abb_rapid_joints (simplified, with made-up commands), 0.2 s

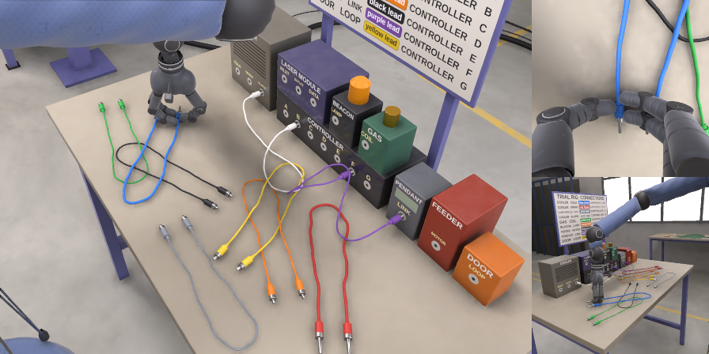R joints 78 23 -108 89 -61 -11 27, 755 -24 7, 4 10 -99, -61 79 5, 7, tips 0 -18 158, 15 7 161, -15 15 160. Torso joints 856. Base. Camera 93 -925 874, 53 47 -70, 66 -75 0
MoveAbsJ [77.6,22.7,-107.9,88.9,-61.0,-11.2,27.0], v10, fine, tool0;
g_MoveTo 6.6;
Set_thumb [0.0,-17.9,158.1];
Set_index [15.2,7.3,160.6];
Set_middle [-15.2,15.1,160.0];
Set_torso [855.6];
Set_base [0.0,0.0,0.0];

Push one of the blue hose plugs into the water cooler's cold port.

MoveAbsJ [78.4,22.8,-107.9,89.6,-61.4,-10.8,27.7], v60, fine, tool0;
g_MoveTo 0.0;
Set_thumb [0.0,-14.7,156.7];
Set_index [15.2,4.3,158.7];
Set_middle [-15.2,13.0,159.1];
